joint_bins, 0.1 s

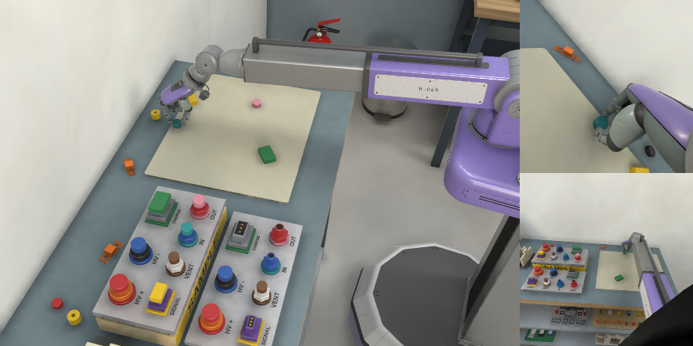R joints -8 85 289 12 -50 -20, 907 162 29, 0 0 -100, 92 39 0, 6, tips 15 28 122, 16 63 122, 7 34 82, -8 30 75, -17 31 66. Torso joints 696. Base. Camera 230 1204 1086, 25 -64 -72, -93 -38 1

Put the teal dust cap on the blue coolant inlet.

127 130 124 127 126 130 0 128 128 128 128 128 128 128 128 127 128 128 127 128 128 127 128 128 128 128
